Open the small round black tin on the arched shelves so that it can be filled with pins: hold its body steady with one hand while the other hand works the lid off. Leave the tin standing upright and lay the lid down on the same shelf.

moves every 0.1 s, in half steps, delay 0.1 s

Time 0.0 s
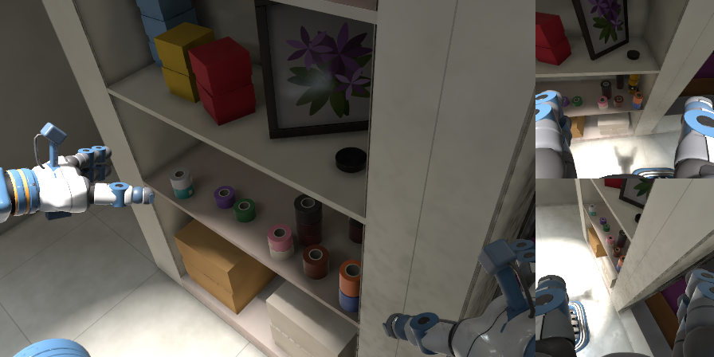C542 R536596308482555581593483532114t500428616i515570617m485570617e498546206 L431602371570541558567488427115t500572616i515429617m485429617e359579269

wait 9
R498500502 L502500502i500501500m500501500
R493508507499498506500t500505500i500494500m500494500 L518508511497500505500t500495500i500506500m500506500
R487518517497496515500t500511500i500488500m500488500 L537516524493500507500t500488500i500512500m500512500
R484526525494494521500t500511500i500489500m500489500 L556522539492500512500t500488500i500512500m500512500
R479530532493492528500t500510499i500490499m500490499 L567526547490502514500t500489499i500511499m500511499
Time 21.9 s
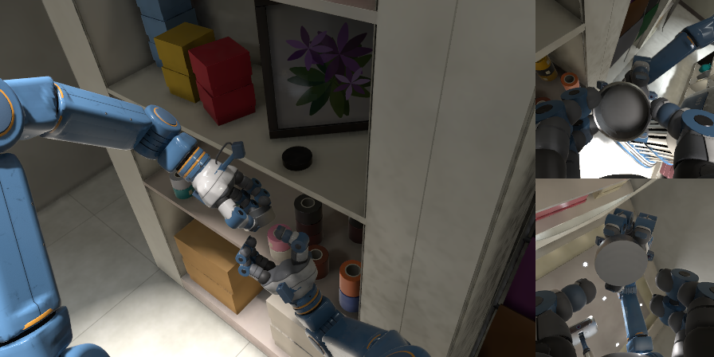C542 R482653376452421539417555511054t500461610i516538612m485538612e528643302 L478640388569567472494467406048t500536615i517468617m482462618e409558349

R521536482 L564502563507476525500
R516526487 L569504565507474527500
R509516492 L569504565509474527500
R503506495 L568504563509474527500t500489497m507515496
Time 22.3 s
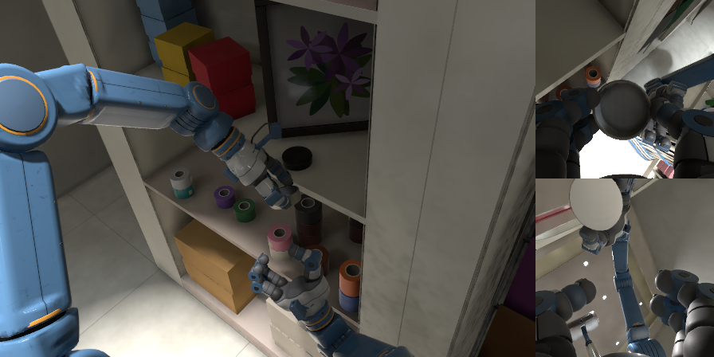C542 R486660373452421539417555511054t500461610i515538611m485538612e528648300 L492640401558581487516473405048t500535615i516467617m483462618e420561355

L568506563509474529500
L569506565509474529500
L569506565509474529500
L569506565507474529500i494508497m508515495
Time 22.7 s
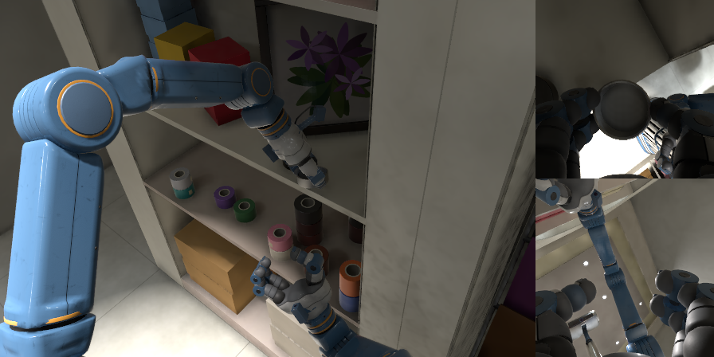C542 R486660372452421539417555511054t500461610i515538611m485538612e528648300 L507641415541591501539484409048t500536615i516467617m483462618e440568359

L567506565507476527500
L559514556508478523500
L551524548508482521500
L536534532505486515500
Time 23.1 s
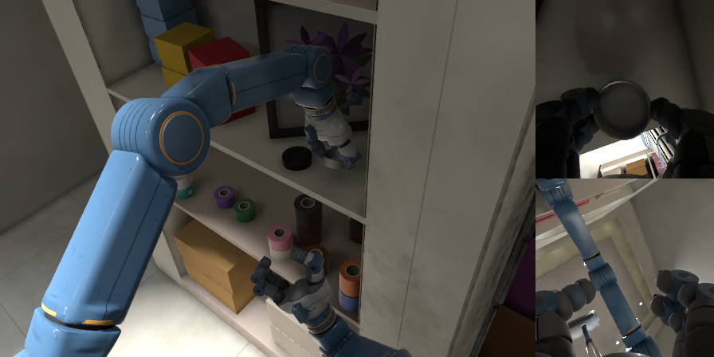C542 R486660372452421539417555511054t500461610i515538611m485538612e528648300 L521644428522597512555498417048t500536615i516467617m484462618e463587363

L519544517
L505536507502498502500
L498522502i493507498m509515496
L498518498
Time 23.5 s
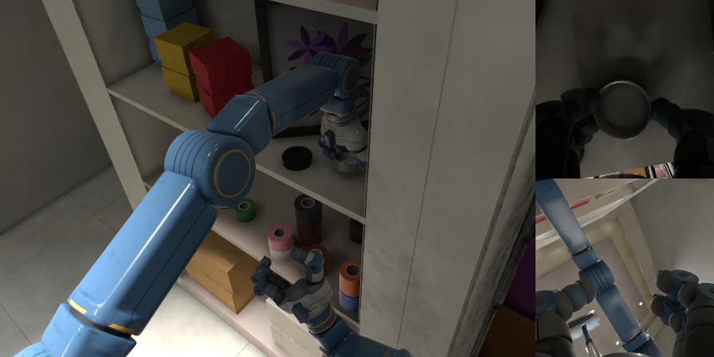C542 R486660372452421538417555511054t500461610i515538611m485538612e528648300 L525651432516598515559502420049t500536615i516467617m484463618e467595364

hold
hold
Li491507498m509515495
hold
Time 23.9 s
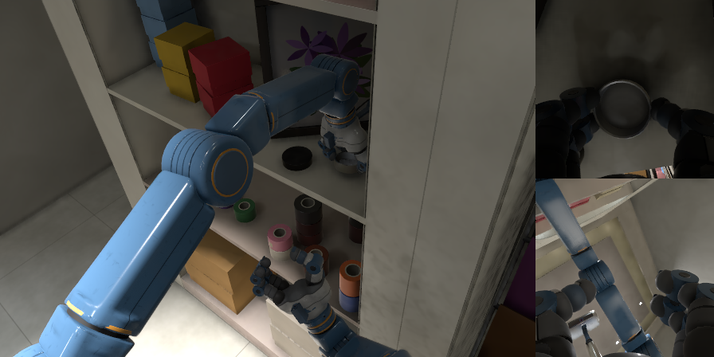C542 R486660372452421538417555511054t500461610i515538611m485538612e528648300 L525651432516597516559503420049t500536615i517467617m484462618e467594363

L498514500
hold
R503502504
hold
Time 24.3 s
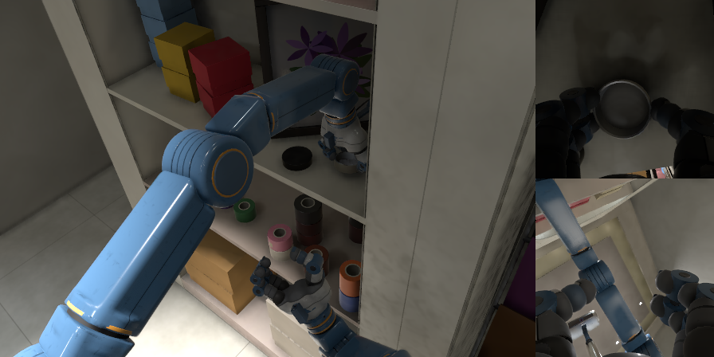C542 R486660372452421538417555511054t500461610i515538611m485538612e528648300 L525651432516597516559503420049t500536615i517467617m484462618e467594364

Li489507498m510515495
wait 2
R500500502 L498510498t500492498i492505499m507511497
L498504498t500498500i498502500m502503500
L498492498t500501500i500499500m500499500
L498476498t500501500i500498500m500499500
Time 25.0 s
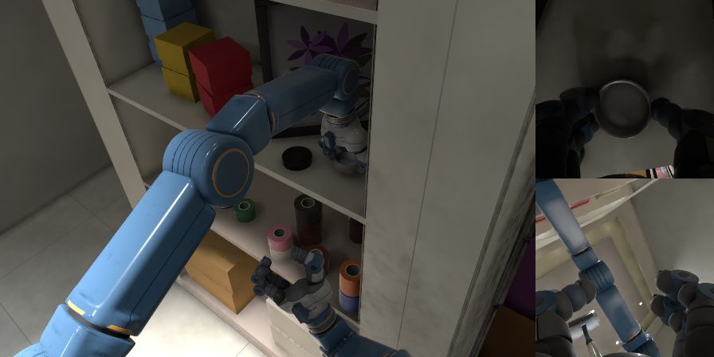C542 R487661373452421539417555511054t500461610i515538611m485538612e528648300 L525651432516598515559503420050t500537616i517467617m484461618e467594364

L491454494t500502500i500497500m500498500
L483444483t500502500i500497500m500498500
L466450470t500507500i500493500m500494499
L450466458t500510500i499488500m501491499
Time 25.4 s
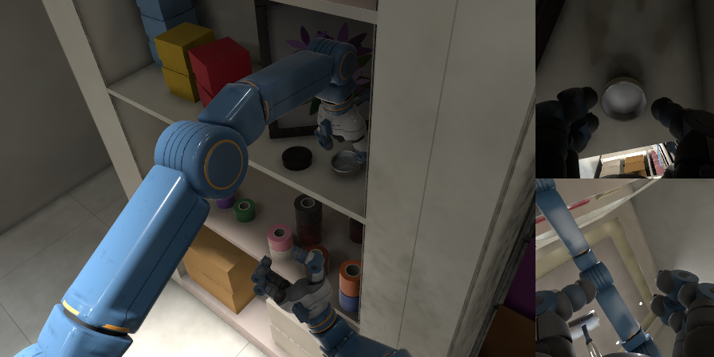C542 R487661372452421538417555511054t500461610i515538611m485538612e528648300 L521641429516598514559502419056t500540616i517463617m484459618e463584361

L438476448t500509500m501493499
L428480440
L425482436i499496500
L435484443t500502500
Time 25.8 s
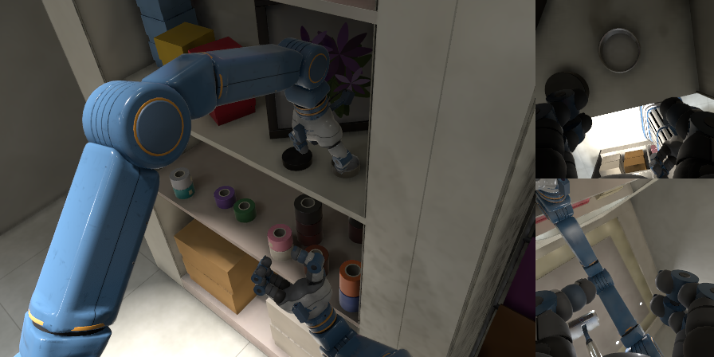C542 R487661372452421538417555511054t500461610i515538611m485538612e528648300 L507636417516598515559503420072t500548616i516454617m485452617e448564352

L449490456
L464494468
L476496480
L488496490
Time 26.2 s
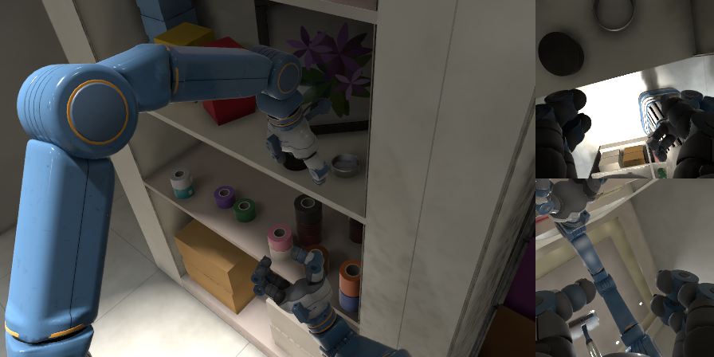C542 R487661372452421538417555511054t500461610i515538611m485538612e528648300 L498634409516598515559502419074t500549616i515453617m485452617e440557347

hold
L500500500
hold
hold
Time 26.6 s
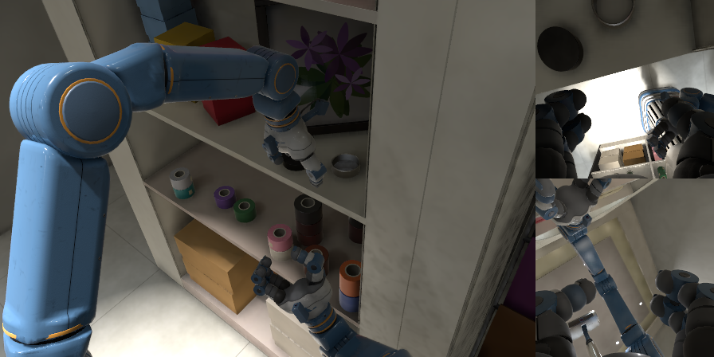C542 R487661372452421539417555511054t500461610i515538611m485538612e528648300 L498634409516598514559502419074t500549616i515453617m485452617e439557347

hold
hold
hold
hold
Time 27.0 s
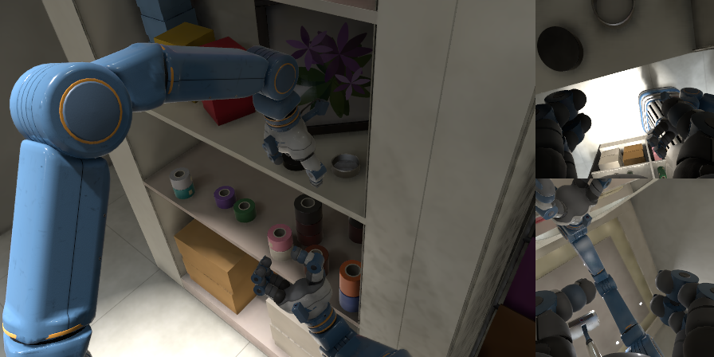C542 R487661372452421538417555511054t500461610i515538611m485538612e528648300 L498634409516598514559502419074t500549616i515453617m485452617e439557347

hold
hold
hold
hold
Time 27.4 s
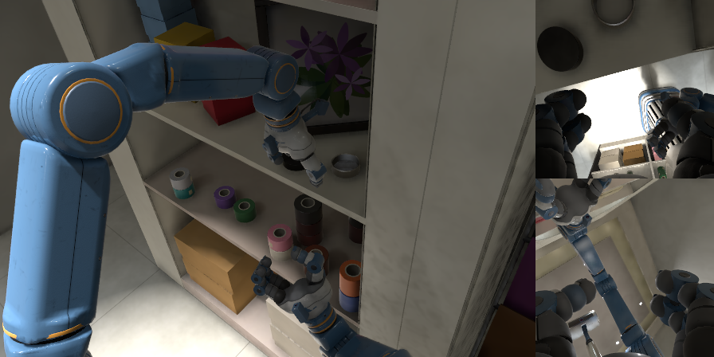C542 R487661372452421538417555511054t500461610i515538611m485538612e528648300 L498634409516598514559502419074t500549616i515453617m485452617e439557347

done
